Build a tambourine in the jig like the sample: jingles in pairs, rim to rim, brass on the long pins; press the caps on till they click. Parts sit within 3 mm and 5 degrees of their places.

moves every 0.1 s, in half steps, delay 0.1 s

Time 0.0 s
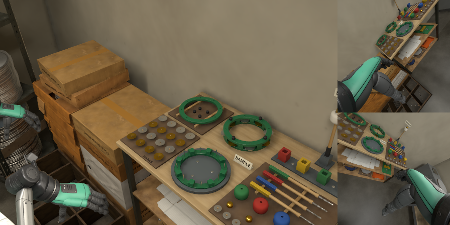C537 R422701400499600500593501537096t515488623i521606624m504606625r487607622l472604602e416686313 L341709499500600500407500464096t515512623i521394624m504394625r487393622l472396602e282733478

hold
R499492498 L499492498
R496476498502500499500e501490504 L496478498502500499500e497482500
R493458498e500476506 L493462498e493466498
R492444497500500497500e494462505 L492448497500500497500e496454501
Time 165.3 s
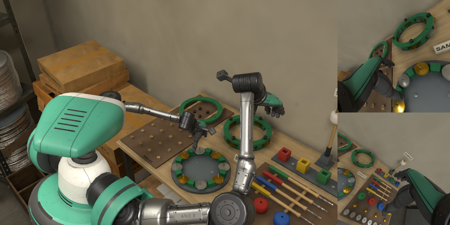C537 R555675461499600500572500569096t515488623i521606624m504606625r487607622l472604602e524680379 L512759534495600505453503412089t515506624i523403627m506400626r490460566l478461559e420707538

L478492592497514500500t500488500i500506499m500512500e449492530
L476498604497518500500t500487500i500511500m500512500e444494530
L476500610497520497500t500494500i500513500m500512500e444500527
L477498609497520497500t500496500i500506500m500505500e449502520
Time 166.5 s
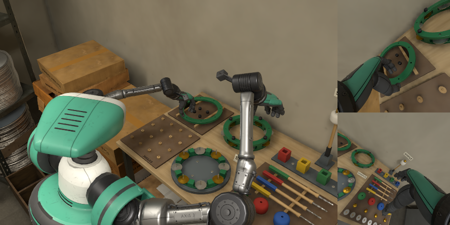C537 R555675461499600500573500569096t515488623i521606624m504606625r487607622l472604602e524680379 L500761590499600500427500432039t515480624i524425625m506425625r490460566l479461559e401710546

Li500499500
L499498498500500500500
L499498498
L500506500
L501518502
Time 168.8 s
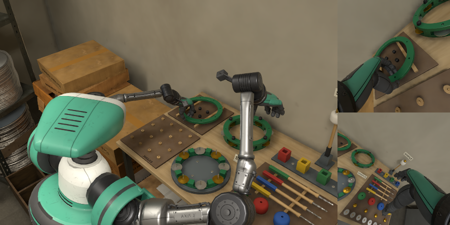C537 R555675461499600500572500569096t515488623i521606624m504606625r487607622l472604602e524680380 L500770591500600501426500433019t516469623i524436624m506435624r490460563l479460557e402713546

Lm499517493r500500497l501499498
Lr500500497l500499498
hold
Lr500499498l500500498
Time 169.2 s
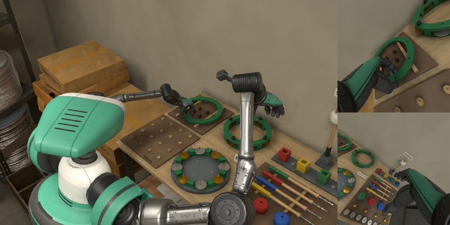C537 R555675461499600500573500569096t515488623i521606624m504606625r487607622l472604602e524680380 L500770591500600500426500433019t516470623i524436625m506435624r490460560l479459554e402713546

hold
Lr500499498l500499498
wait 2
L499484498m499517492r499498499
L499466496
L500446484
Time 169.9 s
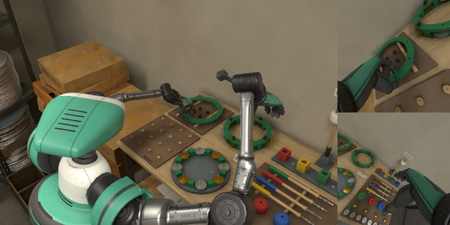C537 R555675461499600500572501569096t515488623i521606624m504606625r487607622l472604602e524680380 L500768591500600501426500433019t516469623i524436625m506435625r490458556l478458551e402713546

L498436467502500499500
L495446436
L492468404502500499500e464482510
L493486387502500499500e467488507
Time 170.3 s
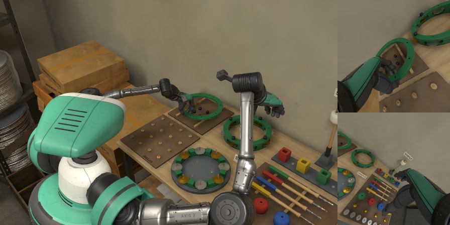C537 R555675461499600500572501569096t515488623i521606624m504606625r487607622l472604602e524680380 L499758581500600501426501433019t516469623i524436625m507435625r490457556l478458551e398709548

L494494385502500499500e480494504
L492500383502500499500e488500502
L491500384500500497500e496500501
L491500384e503500500
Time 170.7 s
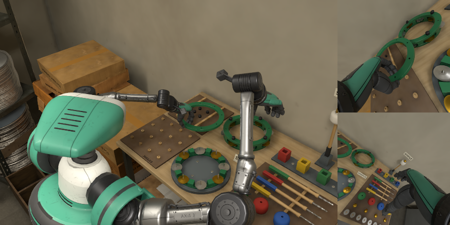C537 R555675461499600500572501569096t515488623i521606624m504606625r487607622l472604602e524680379 L498757557502600503426503433019t516469623i524436625m507435625r490457556l478458551e393707549

L492498386502500499500e512500498
L494498385e525502495
L494500382502502499500e530502493
L492500383e539504490
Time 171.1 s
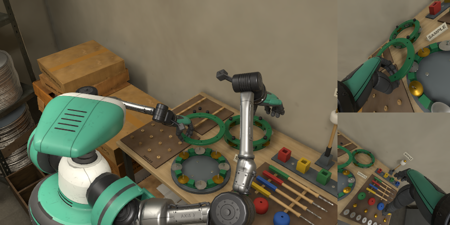C537 R555675461499600500572500569096t515488623i521606624m504606625r487607622l472604602e524680380 L496757534503600504426504432019t516469623i524436625m507435625r490457556l478458551e395707548

L492498383500500497500e546504487
L491500384e554506483
L492500386502500499500e560504478
L493502390502500499500e565506471
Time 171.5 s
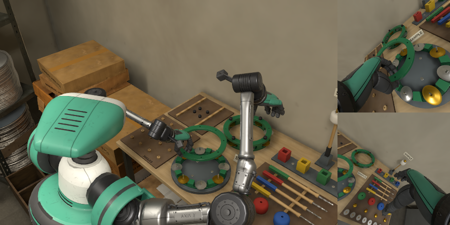C537 R555675461499600500572501569096t515488623i521606624m504606625r487607622l472604602e524680380 L494757510504600504426506433019t516469623i524436625m507435625r490457556l478458551e404708546

L494504397e563508470
L495508423
L495510451
L497504479
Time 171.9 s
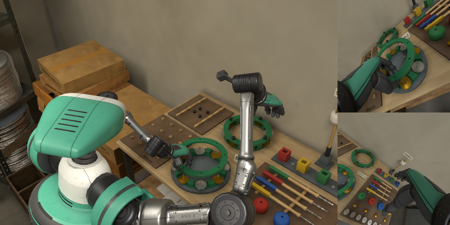C537 R555675461499600500573501569096t515488623i521606624m504606625r487607622l472604602e524680380 L492758492505600505427507433019t516469623i524436625m507435625r490457556l478458551e417710540

hold
hold
hold
L500500500
L498504501502502499500
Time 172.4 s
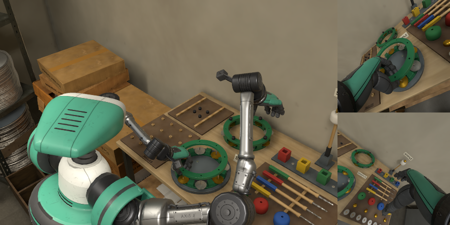C537 R555675461499600500572500569096t515488623i521606624m504606625r487607622l472604602e524680380 L492759490504600505426507433019t516469623i524436625m507435625r490457556l478458551e418711539

L497508503500502500500
L497508503500502500500
L498508501
L500506500
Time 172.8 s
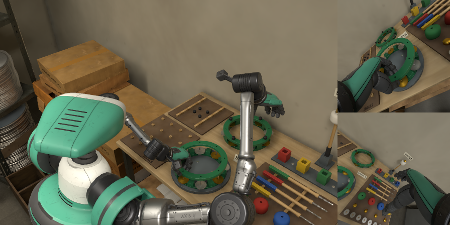C537 R555675461499600500572500569096t515488623i521606624m504606625r487607622l472604602e524680380 L492760490504600505426506433019t516469623i524436625m507435625r490457556l478458551e418711539

L500508500
L500508500t503468485i497518493m499518491
L500510500
L500510500
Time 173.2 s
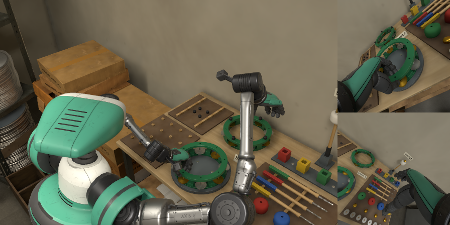C537 R555675461499600500573500569096t515488623i521606624m504606625r487607622l472604602e524680380 L492762490504600505425506434019t516469623i524436625m507435625r490457556l478458551e418712539

L499510498
L500510500
L500510500
L498510501
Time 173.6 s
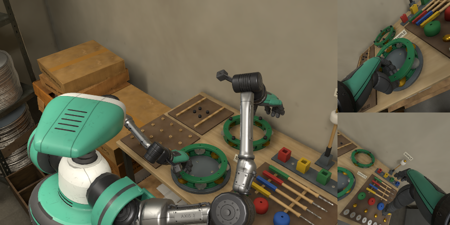C537 R555675461499600500573500569096t515488623i521606624m504606625r487607622l472604602e524680380 L492764490504600505425506434019t516469623i524436625m507435625r490457556l478458551e417713539

L499510498
L500508500
hold
hold
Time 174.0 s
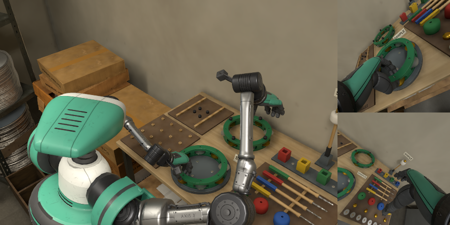C537 R555675461499600500573500569096t515488623i521606624m504606625r487607622l472604602e524680380 L492767490504600505425506434019t516469623i524436625m507435625r490457556l478458551e417714539

Lt502471488i498517494m498517492
L499502498500500500500t501486496i499508498m499508497
Lt500501500i500499500m501500500
Lm501499500
Lt500501500i500498500m500499500
L500500500t500501500i500498500m500498500
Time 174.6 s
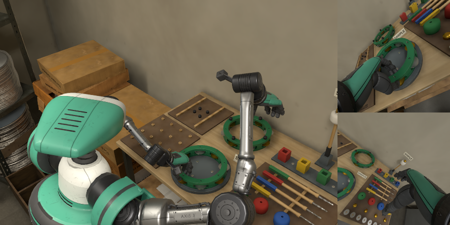C537 R555675461499600500572500569096t515488623i521606624m504606625r487607622l472604602e524680380 L492767490504600504426506434023t516471623i524434625m508433625r490457556l478458551e417715539

Lt500503500i500496500m500496500
Lt500512500i500491500m500490500r500500503l501502502
Li500491500m499491500r500501504l500501503
Lr500502507l501502506
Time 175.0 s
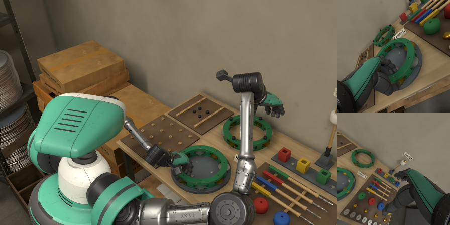C537 R555675461499600500573500569096t515488623i521606624m504606625r487607622l472604602e524680380 L492767490504600505425506434037t516478624i524427625m507426625r490458558l478459552e417715539

Lt500503500r500501504
Lt500501501r500499503l500500503
Lr500500502l500500502
L500492500r500500502l500500502
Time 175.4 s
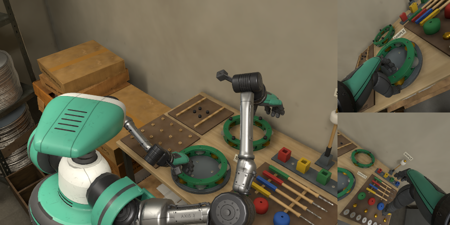C537 R555675461499600500573500569096t515488623i521606624m504606625r487607622l472604602e524680380 L492767490504600505426506434046t515484624i524423625m507423625r490459563l479461557e417715539

L500480500e500484503
L500462500r500501501
L499450498r500501501
L497452500
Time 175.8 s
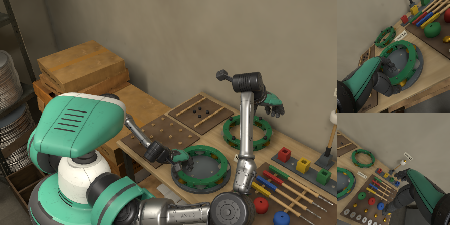C537 R555675461499600500572500569096t515488623i521606624m504606625r487607622l472604602e524680380 L492763490505600505426506434046t515484625i524423625m507423625r490459565l478461559e418712539

L500462500r500500501
L500476500
hold
hold
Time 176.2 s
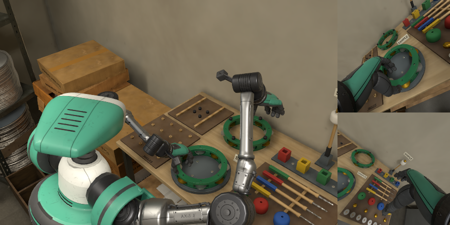C537 R555675461499600500572500569096t515488623i521606624m504606625r487607622l472604602e524680379 L492755490505600505426507434046t515484625i524423625m507423625r490460566l478461559e418709539

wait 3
Lt499501500i499497501m500502500
Lt499508501i497489502m499515492
Lt499519501i495482501m498526477
Lt500524499i494480499m499530462
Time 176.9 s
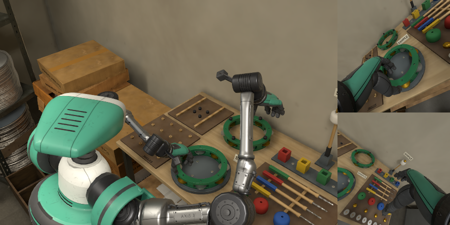C537 R555675461499600500573500569096t515488623i521606624m504606625r487607622l472604602e524680379 L492755490504600505425506434050t515488625i522415627m506433620r490460566l478461559e418709539

Lt501520497i494483497m501518460
Li496490497
hold
Lm500500496
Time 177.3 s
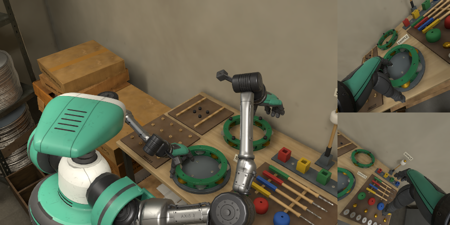C537 R555675461499600500572500569096t515488623i521606624m504606625r487607622l472604602e524680379 L492755490504600505425506434070t515511623i515396624m506456577r490460566l478461559e418709539

hold
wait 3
B502500500
B508500499
B517500497
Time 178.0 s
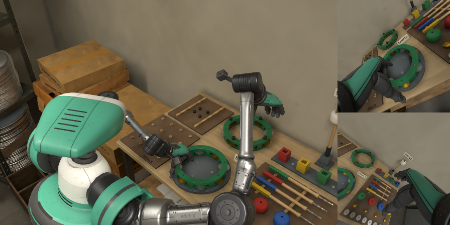C537 R555675461499600500573500569096t515488623i521606624m504606625r487607622l472604602e524680380 L492755490505600505425507434071t515512623i515397625m506456574r490460566l478461559e418709539

L503502503498500501500 B525500496
B530499496
B531499496
B529499496
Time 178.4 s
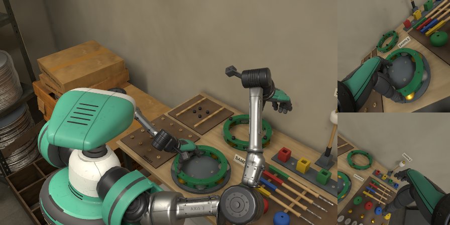C537 R564675467499600500573501568096t515488623i521606624m504606625r487607622l472604602e530680385 L500755497504600504425506434071t515512623i515397625m506456574r490460566l478461559e426709545

B524500496
B516500497
hold
hold
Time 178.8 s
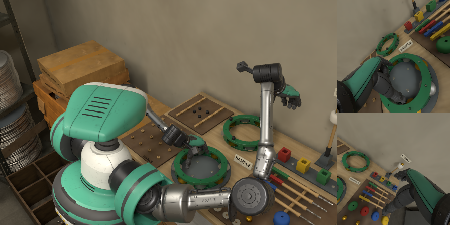C537 R571676472499600500574501567096t515488623i521606624m504606625r487607622l472604602e537680390 L508755502504600504424506435071t515512623i515397625m506456574r490460566l478461559e434709552

hold
hold
hold
hold
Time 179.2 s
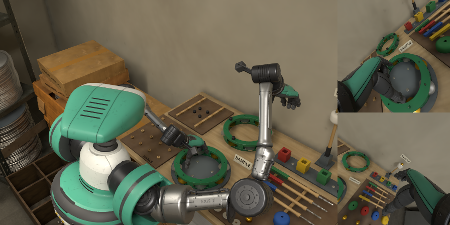C537 R570675471499600500574500567096t515488623i521606624m504606625r487607622l472604602e537680390 L507755501504600504424506435071t515512623i515397625m506456574r490460566l478461559e434709552

hold
hold
hold
hold
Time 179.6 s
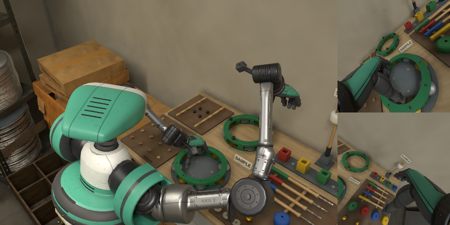C537 R570675471499600500574501567096t515488623i521606624m504606625r487607622l472604602e537680390 L507755502504600504424506435071t515512623i515397624m506456574r490460566l478461559e435709552

hold
hold
hold
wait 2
L501500520t500492502i500502501
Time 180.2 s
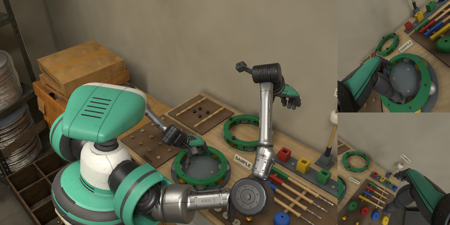C537 R570675471499600500574500567096t515488623i521606624m504606625r487607622l472604602e537680390 L507755502504600504424506435071t515512623i515396624m506456574r490460566l478461559e435709552

L504500541500498500500t500487502i500508501
L506502571498496501500t500484501i500512501
L507502594498496501500t500488500i500512500
L508502608498496501500t500490500i500511500
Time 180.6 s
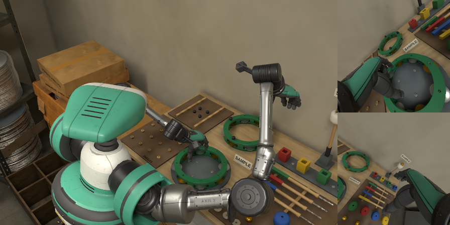C537 R570675471499600500574500567096t515488623i521606624m504606625r487607622l472604602e537680390 L509755512503600504425505434051t516498625i515407626m506456574r490460566l478461559e430709555

L509502613500494500500t500488500i500511500e444492524
L509502613500494500500t500487500i500511500e450490519
L509502613500494500500t500489500i500511500e456494514
L509502613498494501500t500491500i500512500e464498510
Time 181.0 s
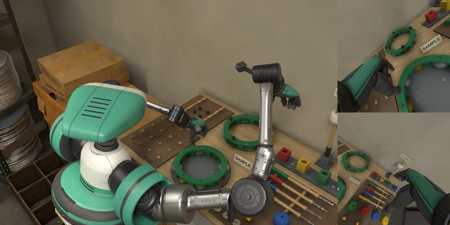C537 R570675471499600500574500567096t515488623i521606624m504606625r487607622l472604602e537680390 L511756535503600503428504431030t515484625i515421626m506456574r490460566l478461559e418708560

L508504614498494501500t500495500i500504500e472500508
L508504614498494501500t500492498i501510498m500500499r500500499l501500499e478500505
L509502613500492500500t499500500i500503500m500500501r500501500l501500500e487500503
L509500613500492500500t500499500i500502500m500500501r500501500e496498501
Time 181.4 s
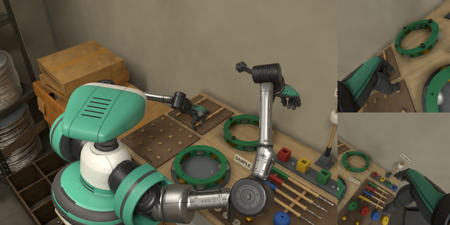C537 R570675471499600500574501567096t515488623i521606624m504606625r487607622l472604602e537680390 L513757556501600501430502428019t515476624i516429625m506457574r490460566l479461559e412708562

L508504611500494500500t501486496i501514496m500500499r500500499l500500499
L509506613500494500500t500499500i499501500m501500500r500499500l500500501
L508514608498494501500t500494499i500506499l500501500
L509528600498494501500t499506502i499493502m500500501r500500501l500500501
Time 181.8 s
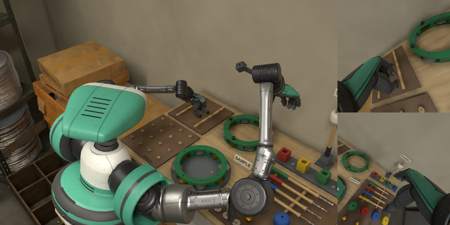C537 R570675471499600500574500567096t515488623i521606624m504606625r487607622l472604602e537680390 L515758582501600501434501425008t516470623i516437624m506457573r490460565l479461559e412708562

L507540586t500504501
L505544556
L502538527502498499500
L502522506
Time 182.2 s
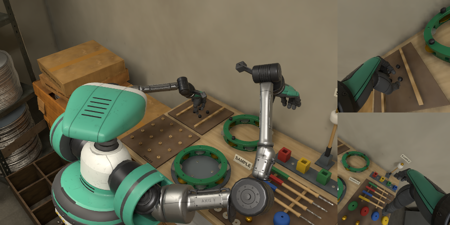C537 R570675471499600500574500567096t515488623i521606624m504606625r487607622l472604602e537680390 L517765598500600500436500423014t515474624i515433625m506457574r490460566l479461560e417712560

L500510500
hold
hold
L499508498
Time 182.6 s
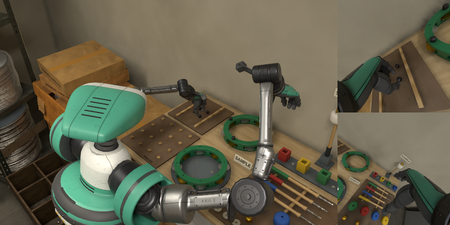C537 R570675471499600500574500567096t515488623i521606624m504606625r487607622l472604602e537680390 L517767598500600500436500423014t515474624i515433625m506457574r490460566l479461560e418713559

L497520500e500500500
L497528500
L498524501
L500516500
